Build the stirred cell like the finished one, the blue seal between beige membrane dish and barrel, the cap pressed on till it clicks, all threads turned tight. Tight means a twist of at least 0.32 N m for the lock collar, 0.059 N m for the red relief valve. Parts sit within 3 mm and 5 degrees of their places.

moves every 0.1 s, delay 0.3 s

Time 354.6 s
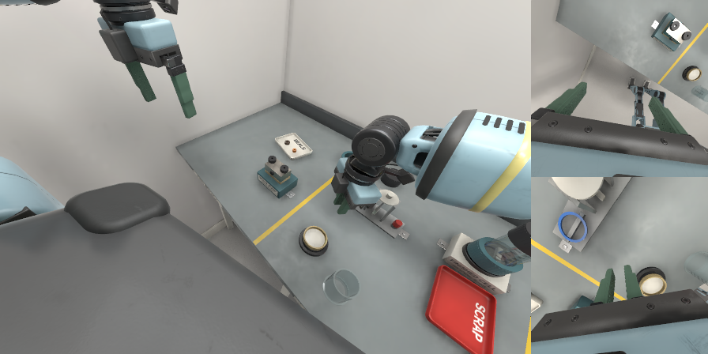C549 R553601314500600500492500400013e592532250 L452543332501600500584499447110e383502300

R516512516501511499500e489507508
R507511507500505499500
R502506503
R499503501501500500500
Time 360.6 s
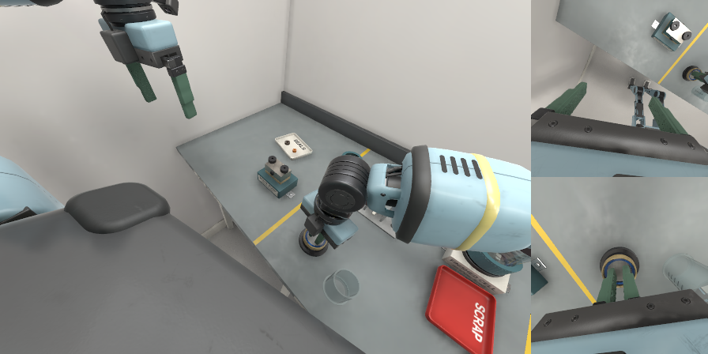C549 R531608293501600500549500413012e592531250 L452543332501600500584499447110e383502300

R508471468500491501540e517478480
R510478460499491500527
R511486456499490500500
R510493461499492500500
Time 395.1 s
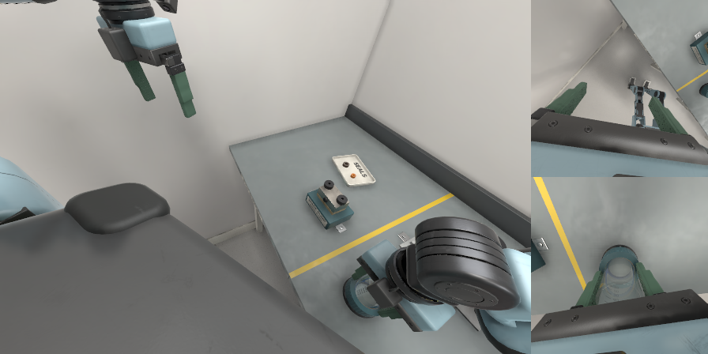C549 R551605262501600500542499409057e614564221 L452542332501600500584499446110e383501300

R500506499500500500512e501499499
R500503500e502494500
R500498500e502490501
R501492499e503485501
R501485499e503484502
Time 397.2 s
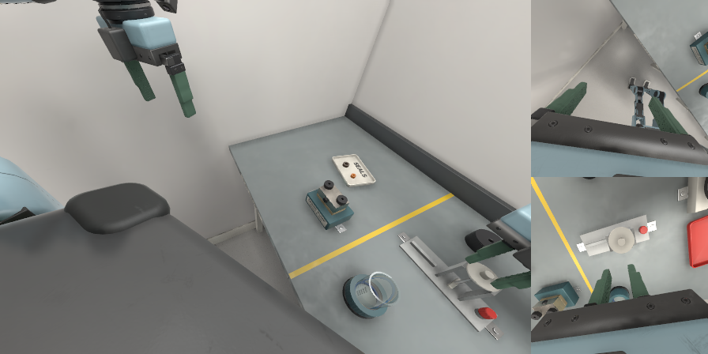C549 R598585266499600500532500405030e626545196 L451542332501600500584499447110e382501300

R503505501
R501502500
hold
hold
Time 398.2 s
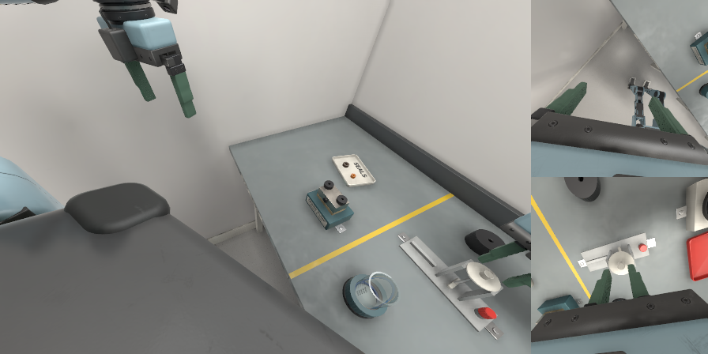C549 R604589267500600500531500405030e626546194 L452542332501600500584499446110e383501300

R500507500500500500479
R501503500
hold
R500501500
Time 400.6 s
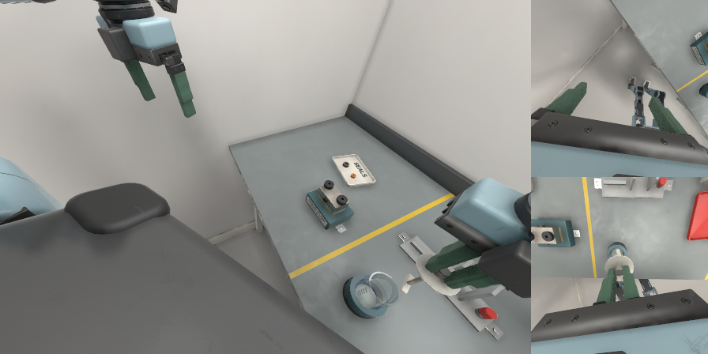C549 R554565262501600500561500421012e617526220 L451542332501600500584499446110e383501300

R499502500
hold
R500500500
hold
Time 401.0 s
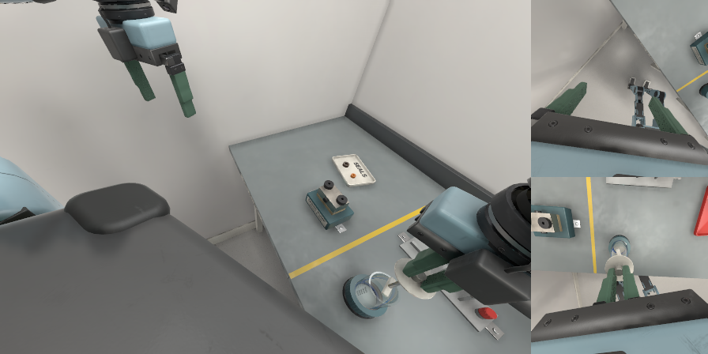C549 R551567261500600500562500422012e616527222 L451542332501600500584499446110e383501300

hold
R499501500500500499500
R499503500
R499512500
R499522500
R500527500
R500527501500500500500
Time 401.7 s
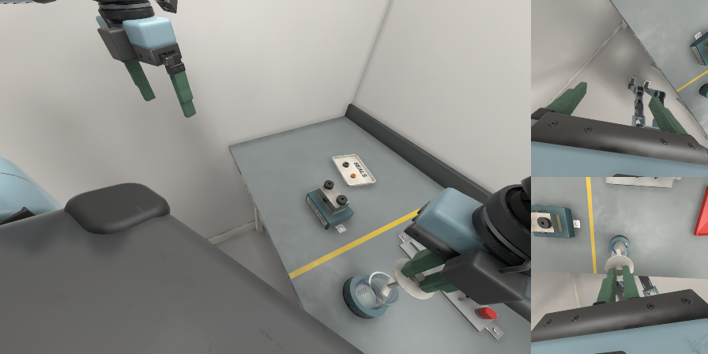C549 R550568261501600500562500422012e616528222 L451542332501600500584499447110e383501300

R500524500
R500520500e500508500
R500514500
R501509500
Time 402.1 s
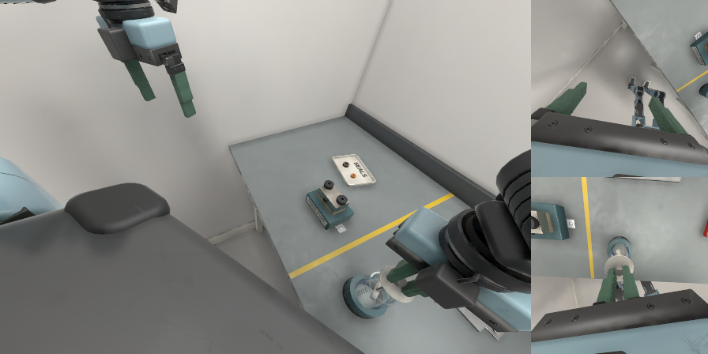C549 R550580262501600500562499422012e616535223 L451542332501600500584499446110e383501300

R500508500
R500507500
R500504500
hold
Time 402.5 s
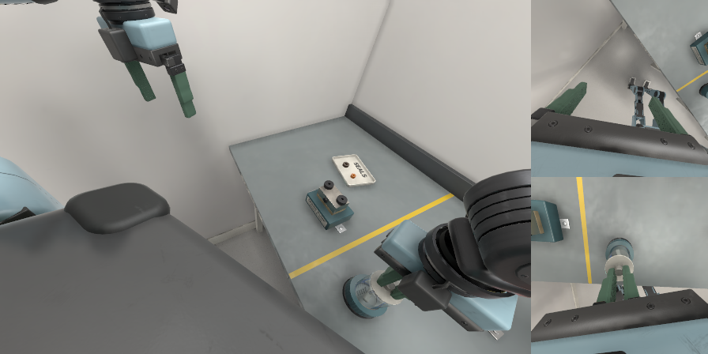C549 R550586262501600500562500422012e616537223 L452542332501600500584499447110e383501300

hold
R500500500
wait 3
R500500500500500500513
hold
hold
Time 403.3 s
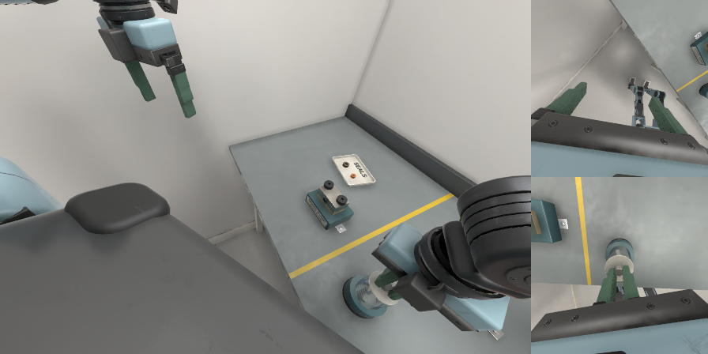C549 R550587262501600500562500422012e616537223 L452542332501600500584499446110e383501300

hold
R500497500
R500491499
R504486501500501500540
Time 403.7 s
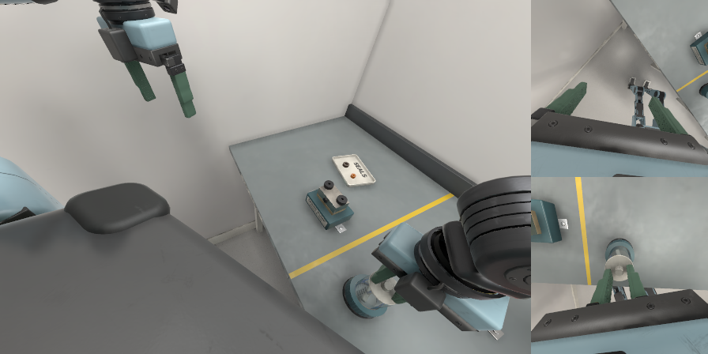C549 R550587262501600500562500422025e616538223 L452542332501600500584499446110e383501300

R513484504500505500540
R526488509500510500540
R541497514500516500528
R551505517500520500500
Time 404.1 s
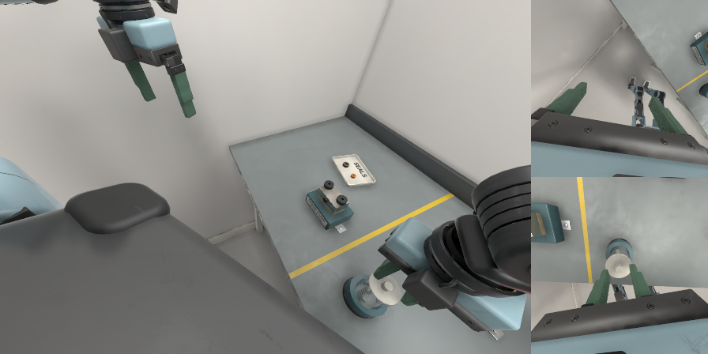C549 R553582262501600500560500420050e617535221 L452542332501600500584499446110e383501300

R555511519500523500500
R557513519500525500500
R557513519500526500500e506504482
R557513519500526500500
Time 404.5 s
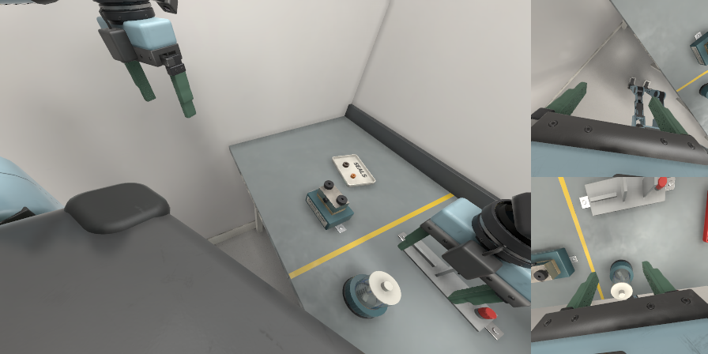C549 R574583269500600500534500406078e622537210 L451542332501600500584499447110e383501300

R557513520501527499500
R556514520501527499500
R556513520500526500500
R556513520500525500500
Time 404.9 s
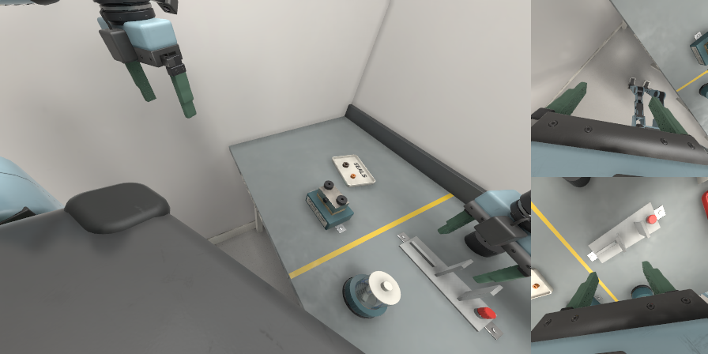C549 R599589277500600499495499400078e624540204 L452543332501600500584499447110e383501300

R556514520501524499500e496503514
R552516518501521499500e495503516
R543517516501517499500e494505517
R531518512501512499500
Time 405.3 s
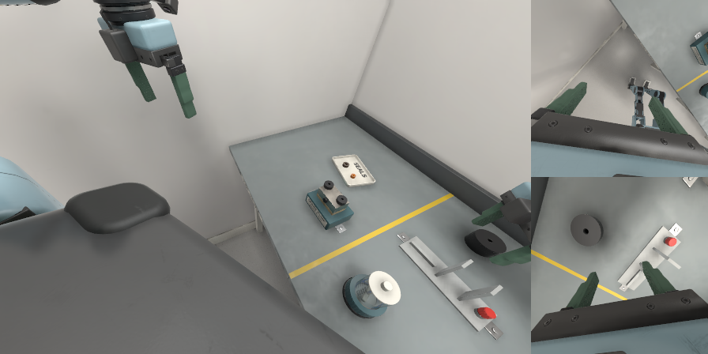C549 R624596284499600499458499409078e623542208 L452543332501600500584499446110e383501300

R517515508501507499500
R506511504500503499500
hold
R500501501
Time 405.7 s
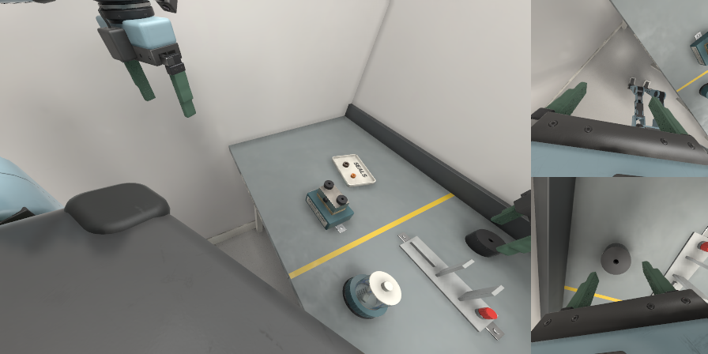C549 R638602288499600500441499419078e621545213 L451542332501600500584499446110e383501300

hold
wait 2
R501505498
R502511497
R502517497
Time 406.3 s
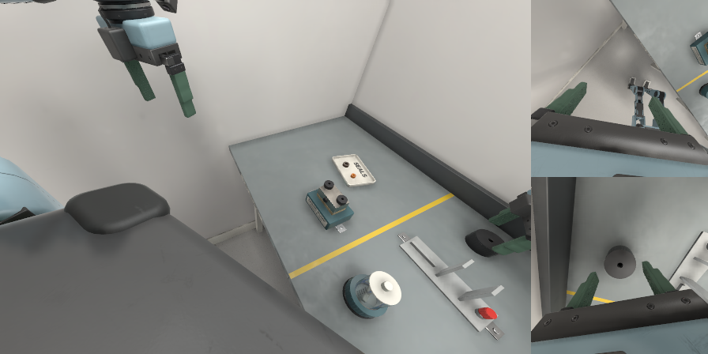C549 R639604289500600499440500420078e620545214 L451542332501600500584499447110e383501300

R501519499
R500517500
R499511500500500500470
R500505500
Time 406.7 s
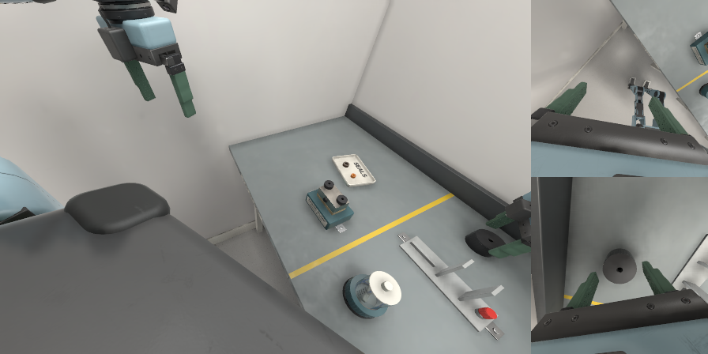C549 R639609288500600499440500420078e620548214 L451542332501600500584499446110e383501300

hold
hold
R500499500
R500493500500499500500
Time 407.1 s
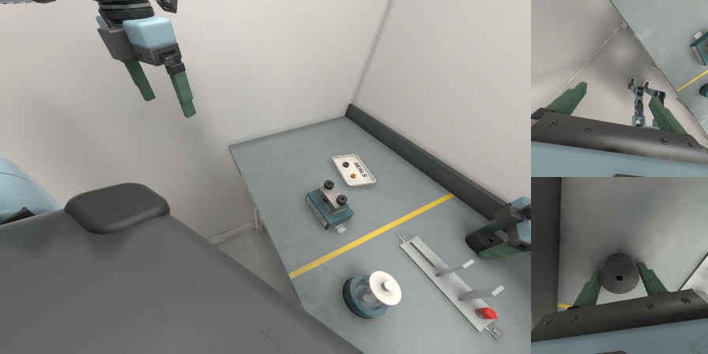C549 R639613288500600499440500420059e620550214 L451542332501600500584499446110e383501300

R498483500500497500500
R492468498501492500500
R484457495500487500500e505479489
R470456490500483500500e506478486
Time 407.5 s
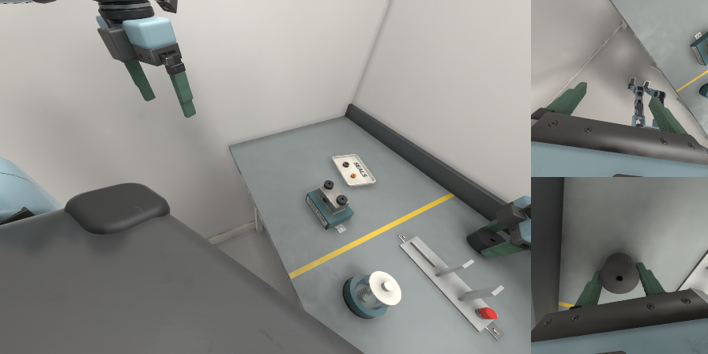C549 R639610288500600499442500419059e620548213 L451542332501600500584499447110e382501300

R457462486500479500500e506483483
R449472484500477500500e505489485
R445480482499477501500e503493490
R443486481499476501500e502495493
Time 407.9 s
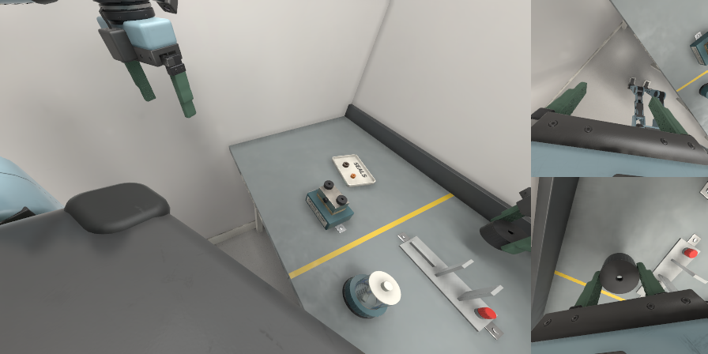C549 R627592284501600501464501407059e623541207 L452543332501600500584499446110e383501300

R442488482500475501500e501495496
R441491481499475501500e499496503
R441490482499475500500e497494509
R440491482499475500500
